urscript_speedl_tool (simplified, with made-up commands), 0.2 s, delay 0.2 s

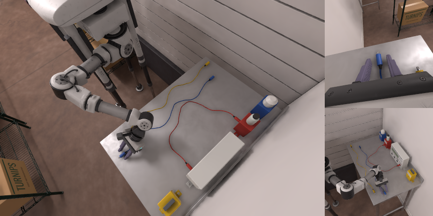R -266 787 132, -59 64 -49, -65 -2 76, 40. Base. Camera 803, -9 90 42, 100 10 0

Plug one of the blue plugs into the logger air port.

speedl(in_tool([0.000, 0.000, 0.000, 0.00, 0.00, 0.00]), a=5)
rq_move(255)
set_base([0.000, 0.000, 0.00])
